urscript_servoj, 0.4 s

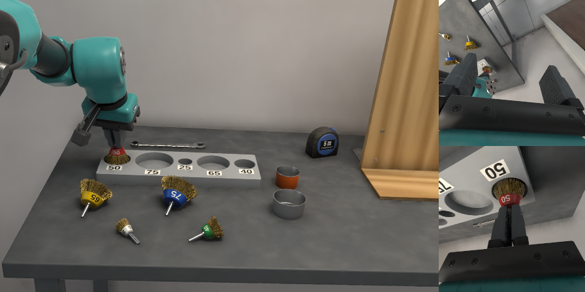R joints -28 81 44 -26 44 16, 828 176 73, 34 17 -93, -43 90 1, 5. L joints -11 19 108 -23 59 24, 552 263 319, 0 0 -100, 0 100 0, 94. Camera 201 -496 485, 75 51 -42, 58 -81 7
servoj([-0.4973, 1.4173, 0.7647, -0.4461, 0.7758, 0.2845]) # right
rq_move(241) # right
servoj([-0.1947, 0.3350, 1.8796, -0.4020, 1.0346, 0.4207]) # left
rq_move(0) # left

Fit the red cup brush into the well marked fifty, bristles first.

servoj([-0.4931, 1.4296, 0.7646, -0.4509, 0.7632, 0.2876]) # right
rq_move(254) # right
